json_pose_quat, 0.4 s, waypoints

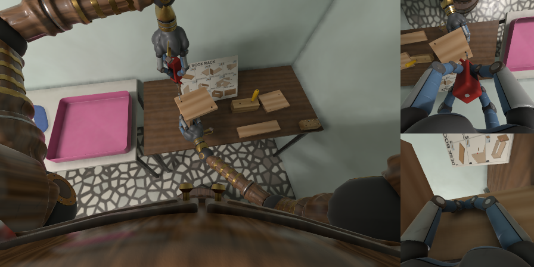R 624 107 202, 89 46 -3, -40 73 -55, 16, tips 0 -19 175, 13 -10 174, -2 16 175, -16 7 174. L 639 120 556, 1 2 -100, -76 65 0, 34, tips 0 26 179, 27 0 178, 0 -28 179, -28 -1 179. Base. Camera 98 3 1080, 42 1 -91, 2 -100 0
{"right": {"position": [0.624, 0.107, 0.202], "rotation": [0.696, -0.365, 0.618, -0.035], "gripper": 0.016, "thumb": [0.000, -0.019, 0.175], "index": [0.013, -0.010, 0.174], "middle": [-0.002, 0.016, 0.175], "ring": [-0.016, 0.007, 0.174]}, "left": {"position": [0.639, 0.120, 0.556], "rotation": [0.009, -0.419, 0.908, 0.004], "gripper": 0.034, "thumb": [0.000, 0.026, 0.179], "index": [0.027, 0.000, 0.178], "middle": [0.000, -0.028, 0.179], "ring": [-0.028, -0.001, 0.179]}, "base": [0.000, 0.000, 0.000]}

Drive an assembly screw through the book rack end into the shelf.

{"right": {"position": [0.624, 0.106, 0.199], "rotation": [0.692, -0.369, 0.619, -0.037], "gripper": 0.001, "thumb": [-0.005, 0.010, 0.153], "index": [-0.018, 0.020, 0.147], "middle": [0.010, -0.021, 0.145], "ring": [0.020, -0.019, 0.144]}, "left": {"position": [0.639, 0.121, 0.547], "rotation": [0.010, -0.419, 0.908, 0.002], "gripper": 0.020, "thumb": [-0.003, -0.009, 0.156], "index": [-0.015, 0.001, 0.148], "middle": [-0.001, 0.023, 0.140], "ring": [0.022, 0.000, 0.140]}}
